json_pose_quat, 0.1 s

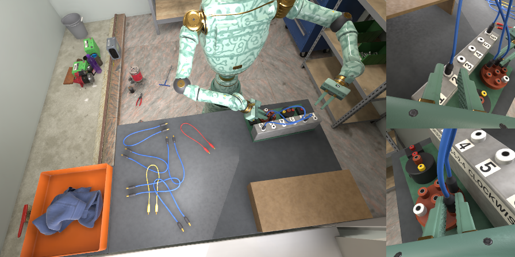R 505 35 80, 31 78 -55, 93 -38 0, 14. L 576 258 195, 43 -76 -49, -88 -48 -1, 22. Base. Camera 955 -416 1028, -45 5 -89, 24 97 -7
{"right": {"position": [0.505, 0.035, 0.080], "rotation": [0.267, -0.731, -0.491, -0.393], "gripper": 0.014}, "left": {"position": [0.576, 0.258, 0.195], "rotation": [0.252, 0.741, -0.442, 0.438], "gripper": 0.022}, "base": [0.000, 0.000, 0.000]}

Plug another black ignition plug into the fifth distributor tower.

{"right": {"position": [0.506, 0.035, 0.080], "rotation": [0.267, -0.731, -0.490, -0.393], "gripper": 0.000}, "left": {"rotation": [0.253, 0.741, -0.442, 0.438]}}
